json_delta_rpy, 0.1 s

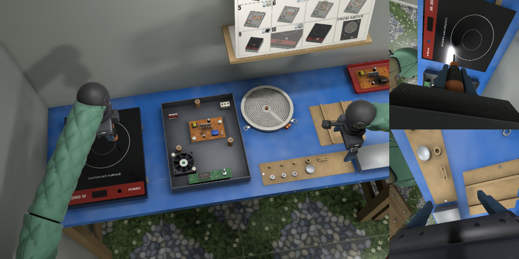R 587 -283 83, 0 0 -100, 99 -13 0, 106. L 771 468 247, 0 0 -100, 99 -12 0, 29. Base. Camera 105 317 1415, 46 -8 -89, -26 -96 -5

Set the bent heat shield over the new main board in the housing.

{"right": {"position": {"x": -10.8, "y": -21.1, "z": 0.7}}, "left": {"grip": 0.00}}
